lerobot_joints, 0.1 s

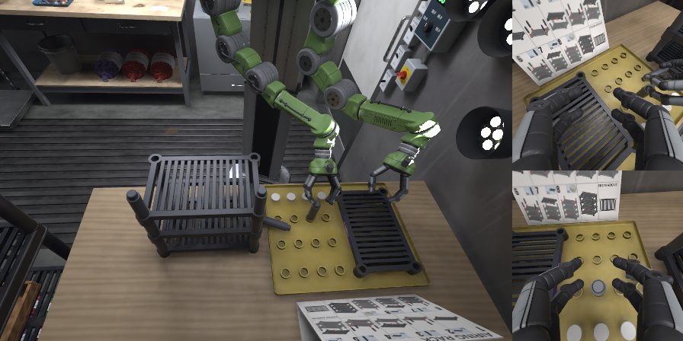R joints -60 24 36 30 127 68 -55, 516 322 169, 67 21 -71, 29 -96 0, 45, tips 18 -30 147, 18 31 147, -18 30 147, -18 -30 147. L joints 57 -10 63 55 80 -114 60, 481 504 236, 67 -22 -71, -32 -95 0, 44, tips 18 30 147, 18 -30 147, -18 -30 147, -18 30 147. Torso joints 831. Base. Camera 1058 175 947, -61 -11 -79, -26 96 7
{"right_j1.pos": -60.2, "right_j2.pos": 23.7, "right_j3.pos": 35.6, "right_j4.pos": 30.0, "right_j5.pos": 126.8, "right_j6.pos": 68.4, "right_j7.pos": -55.3, "right_grip.pos": 36, "right_thumb_x.pos": 18.4, "right_thumb_y.pos": -30.4, "right_thumb_z.pos": 146.6, "right_index_x.pos": 18.4, "right_index_y.pos": 30.5, "right_index_z.pos": 146.7, "right_middle_x.pos": -18.4, "right_middle_y.pos": 30.2, "right_middle_z.pos": 146.8, "right_ring_x.pos": -18.4, "right_ring_y.pos": -30.0, "right_ring_z.pos": 146.8, "left_j1.pos": 57.3, "left_j2.pos": -10.0, "left_j3.pos": 62.9, "left_j4.pos": 54.7, "left_j5.pos": 80.4, "left_j6.pos": -113.6, "left_j7.pos": 59.6, "left_grip.pos": 35, "left_thumb_x.pos": 18.2, "left_thumb_y.pos": 29.9, "left_thumb_z.pos": 146.8, "left_index_x.pos": 18.4, "left_index_y.pos": -30.5, "left_index_z.pos": 146.8, "left_middle_x.pos": -18.4, "left_middle_y.pos": -30.3, "left_middle_z.pos": 146.8, "left_ring_x.pos": -18.4, "left_ring_y.pos": 29.9, "left_ring_z.pos": 146.5, "t1.pos": 831.1, "forward.pos": 0.0, "left.pos": 0.0, "turn_left.pos": 0.0}

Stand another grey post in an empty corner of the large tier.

{"right_j1.pos": -60.2, "right_j2.pos": 24.5, "right_j3.pos": 33.1, "right_j4.pos": 29.4, "right_j5.pos": 126.7, "right_j6.pos": 66.1, "right_j7.pos": -53.0, "right_grip.pos": 36, "right_thumb_x.pos": 18.4, "right_thumb_y.pos": -30.8, "right_thumb_z.pos": 146.8, "right_index_x.pos": 18.4, "right_index_y.pos": 30.9, "right_index_z.pos": 146.8, "right_middle_x.pos": -18.4, "right_middle_y.pos": 30.6, "right_middle_z.pos": 146.9, "right_ring_x.pos": -18.4, "right_ring_y.pos": -30.2, "right_ring_z.pos": 146.7, "left_j1.pos": 57.3, "left_j2.pos": -10.0, "left_j3.pos": 62.9, "left_j4.pos": 54.7, "left_j5.pos": 80.4, "left_j6.pos": -113.6, "left_j7.pos": 59.6, "left_grip.pos": 36, "left_thumb_x.pos": 18.2, "left_thumb_y.pos": 30.2, "left_thumb_z.pos": 146.9, "left_index_x.pos": 18.4, "left_index_y.pos": -30.8, "left_index_z.pos": 146.9, "left_middle_x.pos": -18.4, "left_middle_y.pos": -30.3, "left_middle_z.pos": 146.7, "left_ring_x.pos": -18.4, "left_ring_y.pos": 30.3, "left_ring_z.pos": 146.6, "t1.pos": 831.1, "forward.pos": 0.1, "left.pos": 0.2, "turn_left.pos": 0.0}
